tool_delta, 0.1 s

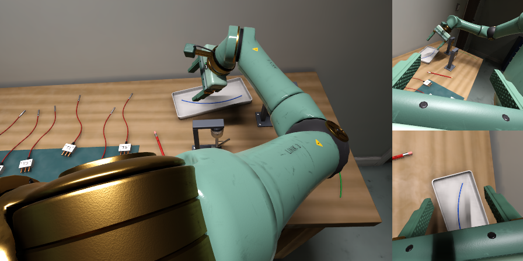R -36 499 531, -53 80 29, -11 -41 90, 80. L -502 297 207, 93 7 37, 37 -5 -93, 110. Base. Camera 1457, -5 81 59, 100 6 0

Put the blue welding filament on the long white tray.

R508498490501501500500 L500500500500500500500 B500500500
